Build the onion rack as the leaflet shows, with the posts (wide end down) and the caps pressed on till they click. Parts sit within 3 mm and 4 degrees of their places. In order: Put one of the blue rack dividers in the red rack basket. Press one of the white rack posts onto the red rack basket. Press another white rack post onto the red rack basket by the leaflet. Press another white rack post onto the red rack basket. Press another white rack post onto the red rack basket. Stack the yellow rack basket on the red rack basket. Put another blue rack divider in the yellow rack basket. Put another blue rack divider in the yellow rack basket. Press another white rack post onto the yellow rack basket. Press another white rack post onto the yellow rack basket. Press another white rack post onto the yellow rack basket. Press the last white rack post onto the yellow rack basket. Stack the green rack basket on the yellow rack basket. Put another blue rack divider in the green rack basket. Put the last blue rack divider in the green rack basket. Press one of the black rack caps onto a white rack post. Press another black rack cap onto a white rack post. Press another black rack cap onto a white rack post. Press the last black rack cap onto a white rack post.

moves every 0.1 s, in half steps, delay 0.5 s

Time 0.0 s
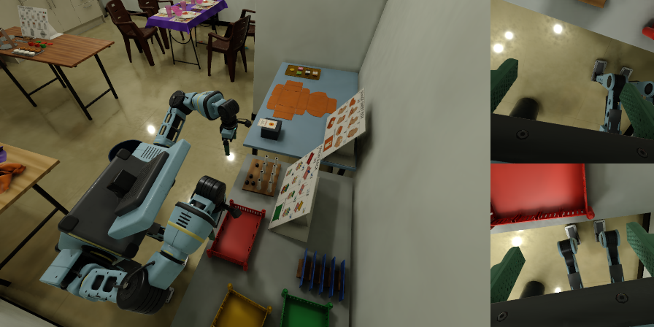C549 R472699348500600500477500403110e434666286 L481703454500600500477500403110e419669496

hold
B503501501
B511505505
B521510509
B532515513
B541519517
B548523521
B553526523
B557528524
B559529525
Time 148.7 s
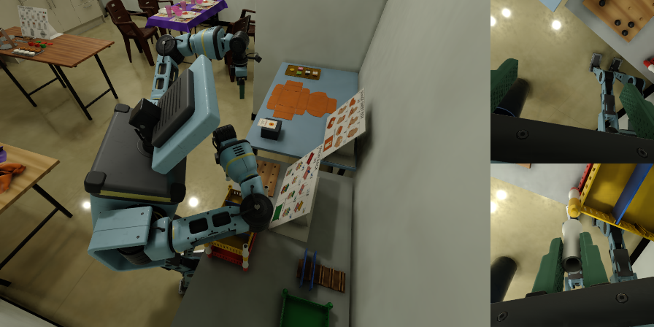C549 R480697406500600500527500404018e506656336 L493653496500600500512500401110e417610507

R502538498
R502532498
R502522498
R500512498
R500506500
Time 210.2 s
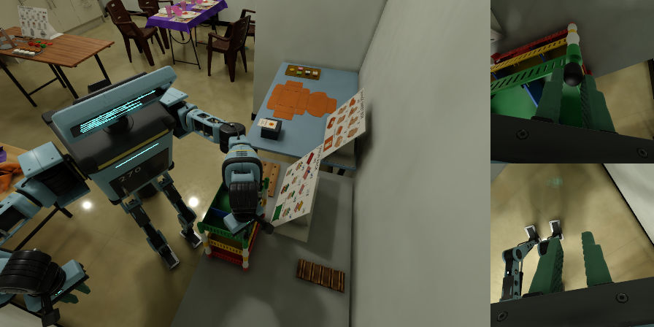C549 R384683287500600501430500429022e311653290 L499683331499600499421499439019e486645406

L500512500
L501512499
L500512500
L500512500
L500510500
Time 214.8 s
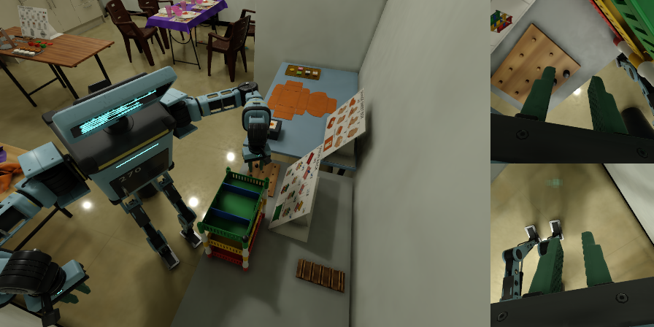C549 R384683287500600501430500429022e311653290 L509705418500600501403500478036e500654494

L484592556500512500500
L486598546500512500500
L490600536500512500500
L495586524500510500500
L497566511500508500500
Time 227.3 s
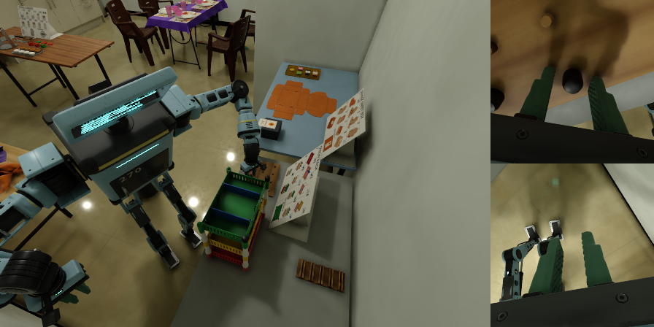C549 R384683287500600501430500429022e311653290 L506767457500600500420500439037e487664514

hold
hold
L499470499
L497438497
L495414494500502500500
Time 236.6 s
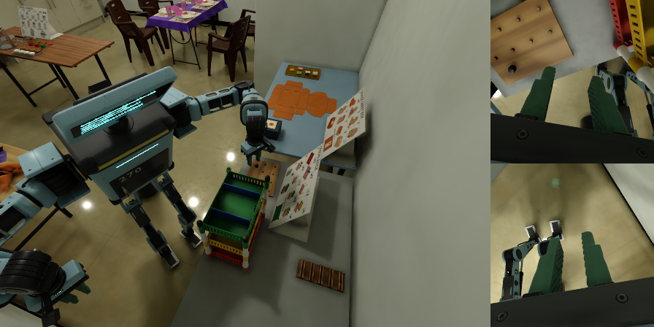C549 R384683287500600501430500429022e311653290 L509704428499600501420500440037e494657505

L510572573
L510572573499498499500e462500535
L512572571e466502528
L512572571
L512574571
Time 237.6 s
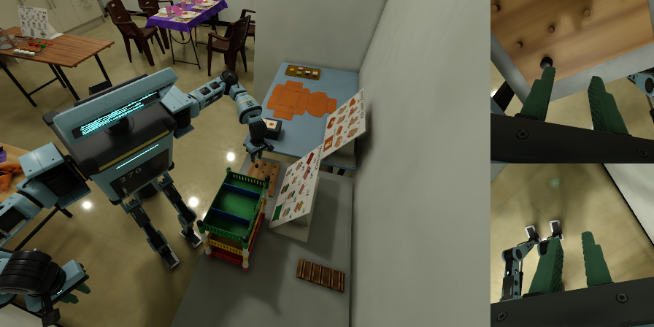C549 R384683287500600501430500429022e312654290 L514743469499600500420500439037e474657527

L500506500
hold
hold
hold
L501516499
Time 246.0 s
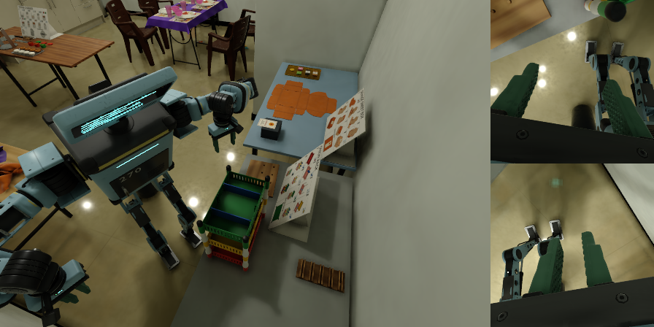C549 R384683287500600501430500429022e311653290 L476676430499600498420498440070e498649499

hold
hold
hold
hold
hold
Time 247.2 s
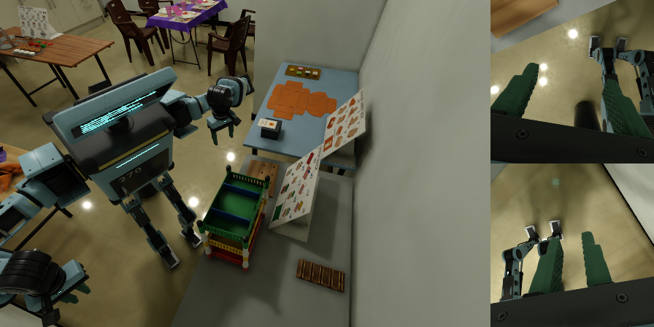C549 R384683287500600501430500429022e311653290 L475675435499600499420499440070e495650504

done
